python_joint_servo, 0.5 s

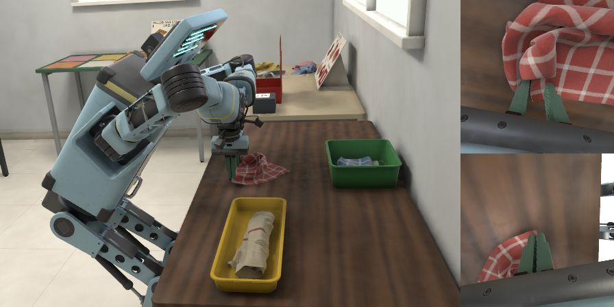R joints 164 30 -123 128 112 -62 172, 393 -123 43, 0 0 -100, -100 -1 0, 2. L joints 139 24 -100 123 98 -79 97, 388 56 16, 0 0 -100, 0 -100 0, 24. Torso joints 273. Base. Camera 592 -1517 645, -13 93 -35, 99 12 -6
right.servo_j([2.864, 0.520, -2.152, 2.233, 1.951, -1.081, 3.009])
right.gripper.move(0.002)
left.servo_j([2.424, 0.417, -1.753, 2.140, 1.709, -1.387, 1.686])
left.gripper.move(0.024)
torso.move(0.273)
base.move(0.000, 0.000, 0.000)

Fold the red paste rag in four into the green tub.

right.gripper.move(0.003)
left.servo_j([2.419, 0.411, -1.756, 2.137, 1.703, -1.384, 1.690])
left.gripper.move(0.010)
